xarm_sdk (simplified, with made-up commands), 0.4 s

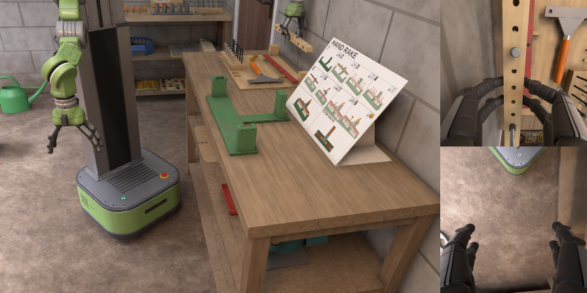R 367 -395 769, 0 0 -100, 67 74 0, 126, tips 18 -74 147, 18 74 147, -18 74 147, -18 -74 147. L 473 657 966, -1 -2 -100, -57 -82 2, 23, tips 18 19 145, 18 -20 145, -18 -20 145, -18 19 145. Base. Camera 1346 -797 1399, -56 63 -54, 73 68 4
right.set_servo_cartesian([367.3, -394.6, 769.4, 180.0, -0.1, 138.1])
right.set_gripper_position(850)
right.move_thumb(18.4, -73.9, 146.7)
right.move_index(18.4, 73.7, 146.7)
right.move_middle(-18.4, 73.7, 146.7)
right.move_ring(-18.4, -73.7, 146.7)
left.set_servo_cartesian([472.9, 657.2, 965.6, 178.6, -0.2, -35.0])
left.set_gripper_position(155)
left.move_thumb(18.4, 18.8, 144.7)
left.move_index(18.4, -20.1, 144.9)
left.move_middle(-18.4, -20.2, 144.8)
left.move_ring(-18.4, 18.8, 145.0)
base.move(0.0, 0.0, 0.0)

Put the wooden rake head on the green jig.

right.set_servo_cartesian([367.2, -394.8, 769.9, 180.0, -0.1, 138.1])
left.set_servo_cartesian([475.2, 640.3, 966.4, 178.7, -0.3, -35.0])
left.set_gripper_position(57)
left.move_thumb(18.4, -11.2, 128.6)
left.move_index(18.4, 23.1, 117.7)
left.move_middle(-18.4, 23.1, 117.6)
left.move_ring(-18.4, -24.6, 116.7)
base.move(0.1, 0.2, 0.0)
